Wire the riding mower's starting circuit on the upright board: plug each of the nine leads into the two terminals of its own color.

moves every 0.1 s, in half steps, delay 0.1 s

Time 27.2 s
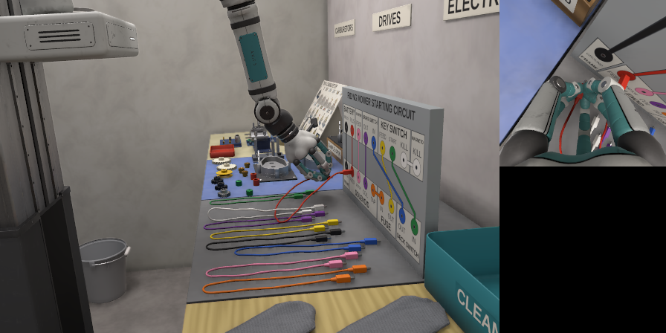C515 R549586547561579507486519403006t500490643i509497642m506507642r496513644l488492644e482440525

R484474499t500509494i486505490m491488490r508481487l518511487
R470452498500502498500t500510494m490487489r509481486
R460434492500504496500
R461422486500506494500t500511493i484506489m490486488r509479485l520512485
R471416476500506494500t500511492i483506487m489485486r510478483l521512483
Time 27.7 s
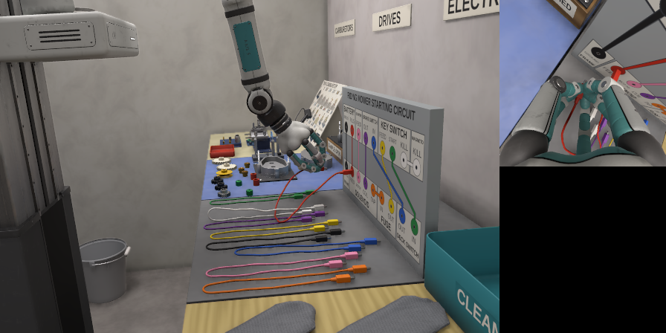C515 R542575546563577506485520403005t500491643i509497642m505507642r496513644l488492644e478426526

R482414467500504494500t500514491i480507485m487483484r512476481l524513481
R488412459500504494500t500516489i478508482m485481481r513474477l526514478
R490416459500506494500t500515489
R504432464500506494500i478507482
R521452473498504494500r513474478
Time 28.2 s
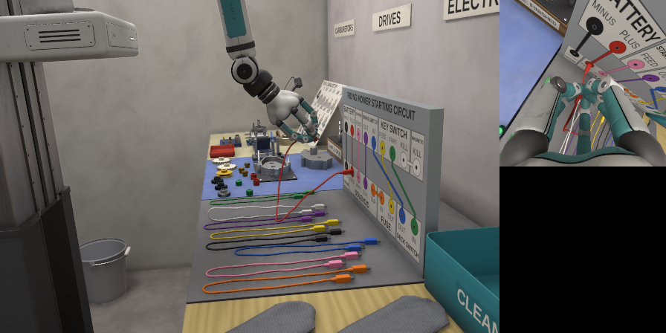C515 R539554538567574504482521404004t500492642i508497642m505507642r497513644l489492644e473409521

R545484484498504494500t500512491i481506485m487483484r511476481l523513481
R564508495500504496500t500508495i486504491m491488490r508481487l518511487
R566514500500504496500
R556508501t500510494i485505489m490486488r509480485l519512486
R536502500t500512492i482506486m488484485r511477482l522513482
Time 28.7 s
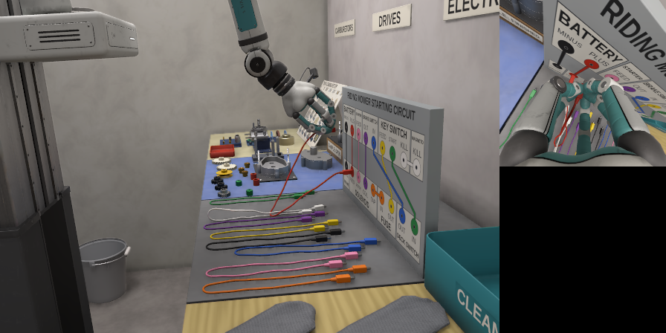C515 R554550535571571500479522405005t500491642i508497642m505507642r496513644l489492644e477411517

R518498497
R506498498
hold
hold
hold
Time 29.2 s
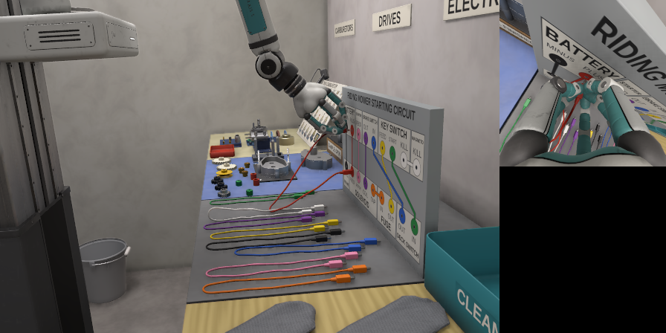C515 R558551535571570500479522405005t500491642i508497642m505507642r496513644l489492644e478412516

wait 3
R500496498500504502500
R504496498500506502500
R506496500
R506498498
R506498498
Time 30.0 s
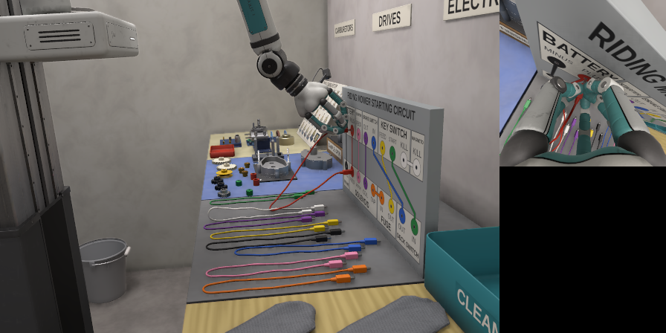C515 R559550536570571498476522405005t500491642i508497642m505507642r496513644l489492644e478413516

R506498498
R506498498
Rt500514490i479507483m486482482r512475479l525514479
Rt500515489i478507482m486481481r513474477l526514478
R502496498
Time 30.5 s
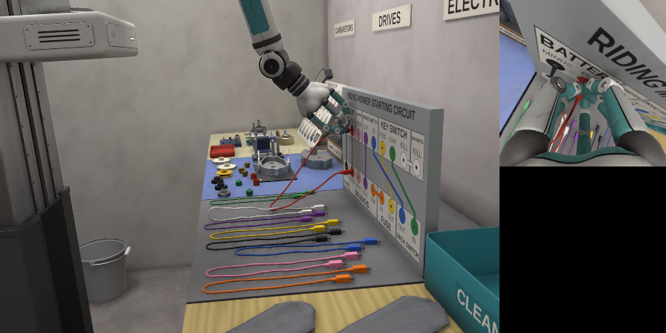C515 R560551536570571498476521405004t500491642i508497641m505507642r496513644l489492644e478413516

Rt500518486i474508477m483477476r516471472l530516473
R504496498t500521483i471509472m481474471r518468467l533517467
Ri470510471m481474470r518467466l534517466
R506498498500500496500t500521483
R510498499500500494500
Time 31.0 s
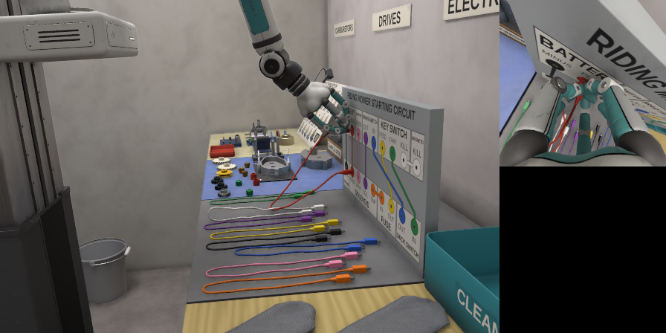C515 R560551536570571498476521405003t500492641i508498641m505507642r497512644l489492644e478414516

R512498499502500494500
R514498499502500494500
R516498499500500494500
R518498499
R520498499
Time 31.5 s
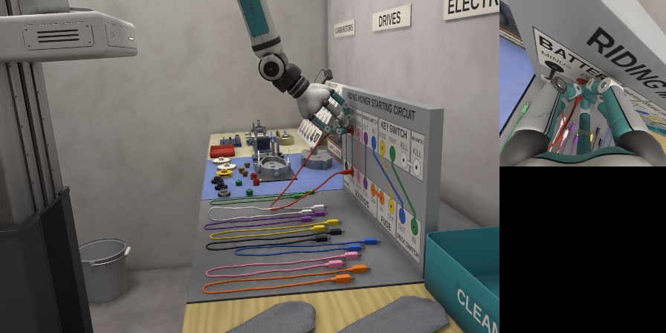C515 R561551536573569499477523405003t500493641i508498641m505507642r497512644l489492644e479415517

R522498499
R524498499
R524498497500500494500
R518496497501500486500
R512496499501500482500
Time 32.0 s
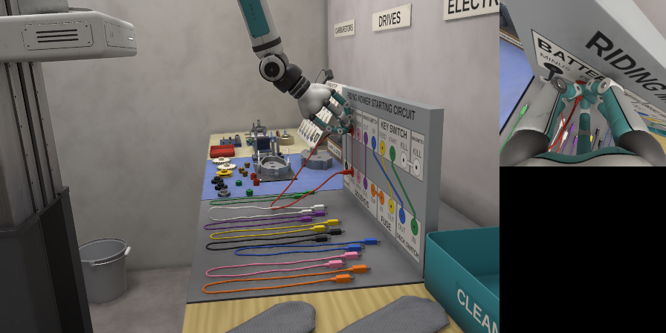C515 R562551536574567499478523405003t500493641i507498641m505507642r497512644l489492644e479416517

R510494499503500486500
R506494498
hold
hold
R502494498t500511493i483505488m489485487r510481486l520510486
R498492498t500499500i499500500m500499500r500499500l501500500
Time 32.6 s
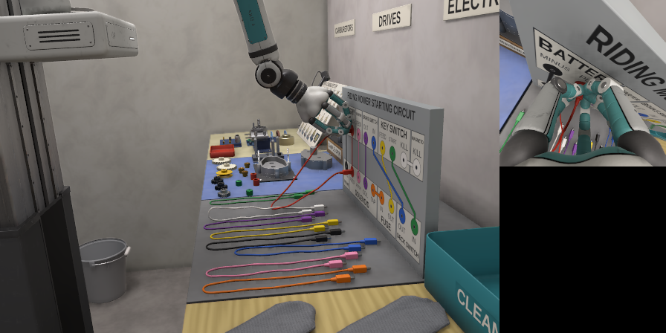C515 R562551536579562500480525405003t500493641i508498641m505507642r497512644l489492644e479417518

Ri500501500m500501500r500501500l499500500
Rt500500499i500500499m500500499r500500499
R498494498t500501499m500500499l501500499
R496492498t500500499i500500499r500499499l501500499
R494490498t500496500i504499500m503503500r498502499l497499499
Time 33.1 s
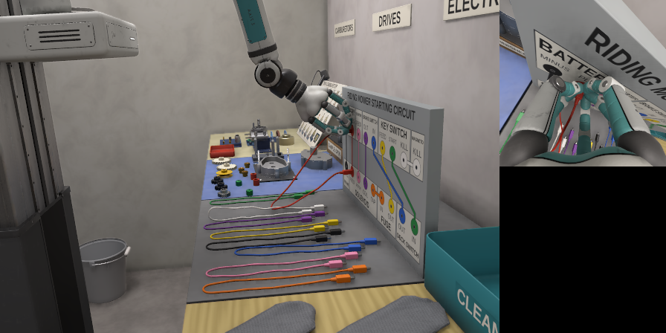C515 R562550536579561500480526406010t500490643i510497642m506509643r495516645l486491645e479416518

R490490497t500489502i512496502m507509502r493505500l491500500
R482484497t500487503i512496503m508510503r492505501l491500501
R472478496t500489503i511496504m506509503r492504502l492501502
R458470496500500502500m504505502l495501501
R448468493500500506500t500497501m502503501l497501501
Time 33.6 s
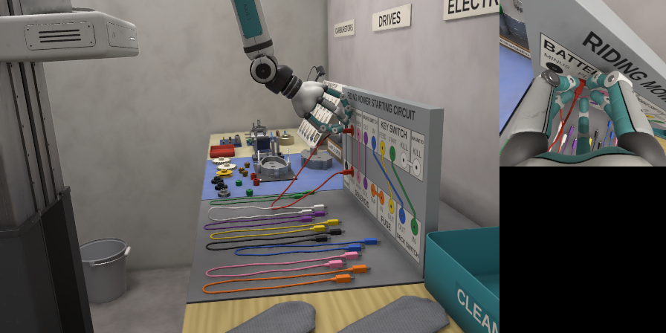C515 R557546535579561500480526406033t500476645i523493645m514519645r486521646l477491646e476410518

R445476481499502510500t500498501i502499501
R450490465499502512500r499501500
R467516446499500512500
R486542429501500512500
R494556420501500512500
